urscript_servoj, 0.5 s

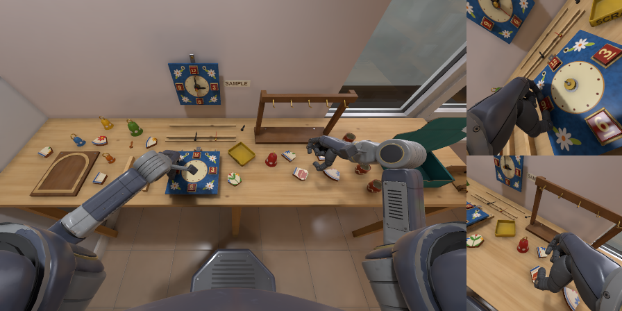R joints 86 36 -67 111 62 -82 0, 435 -270 991, 0 34 -94, 98 16 6, 19, tips 17 23 107, 17 71 108, 6 44 74, -10 40 66, -22 39 59. L joints 71 47 -103 111 15 -74 41, 450 232 888, -2 18 -98, -100 3 3, 13, tips 17 -27 107, 18 -65 107, 6 -45 65, -10 -42 57, -22 -41 52. Torso joints 637. Base. Head 0 55. Camera 104 -1 1488, 57 0 -82, 0 -100 0
servoj([1.4995, 0.6206, -1.1705, 1.9407, 1.0743, -1.4305, -0.0009]) # right
rq_move(204) # right
set_thumb([0.017, 0.023, 0.107]) # right
set_index([0.017, 0.071, 0.108]) # right
set_middle([0.006, 0.044, 0.074]) # right
set_ring([-0.010, 0.040, 0.066]) # right
set_little([-0.022, 0.039, 0.059]) # right
servoj([1.2451, 0.8273, -1.8053, 1.9424, 0.2662, -1.2950, 0.7139]) # left
rq_move(222) # left
set_thumb([0.017, -0.027, 0.107]) # left
set_index([0.018, -0.065, 0.107]) # left
set_middle([0.006, -0.045, 0.065]) # left
set_ring([-0.010, -0.042, 0.057]) # left
set_little([-0.022, -0.041, 0.052]) # left
set_torso([0.637])
set_base([0.000, 0.000, 0.0000])
set_head([-0.0024, 0.9586])

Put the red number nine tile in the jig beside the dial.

servoj([1.4976, 0.6215, -1.1700, 1.9395, 1.0744, -1.4301, 0.0001]) # right
rq_move(202) # right
set_little([-0.021, 0.039, 0.059]) # right
servoj([1.2366, 0.8241, -1.7991, 1.9308, 0.2695, -1.3015, 0.7161]) # left
rq_move(196) # left
set_thumb([0.016, -0.022, 0.106]) # left
set_index([0.016, -0.073, 0.108]) # left
set_ring([-0.010, -0.043, 0.057]) # left
set_little([-0.021, -0.041, 0.052]) # left
